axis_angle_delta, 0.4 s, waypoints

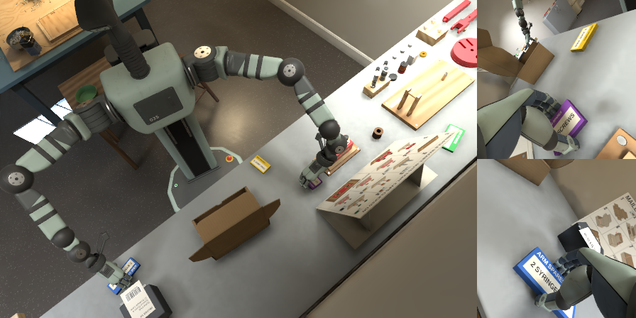R 506 -385 12, 3 -1 -100, 88 47 2, 46, tips 12 4 104, 18 62 105, 3 63 105, -11 63 102. L 501 379 12, 4 -1 -100, -13 99 -2, 51, tips 12 -1 105, 18 -66 105, 3 -63 105, -10 -66 102. Base. Camera 903 73 1170, -47 8 -88, 43 89 -15

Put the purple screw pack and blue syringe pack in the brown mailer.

right position: 0.0 0.1 -0.6; rotation: 0.67 -0.74 0.03 0.6; gripper: 3.1; thumb: 0.2 2.3 -0.2; index: -0.1 -0.8 -0.1; middle: 0.0 -0.3 0.0; ring: 0.0 -0.1 0.0
left position: -0.1 -0.1 -0.7; rotation: -0.86 0.40 -0.31 0.6; gripper: 3.1; thumb: 0.2 -2.2 -0.2; index: -0.1 0.9 -0.1; middle: 0.0 0.6 -0.1; ring: 0.0 0.7 0.0
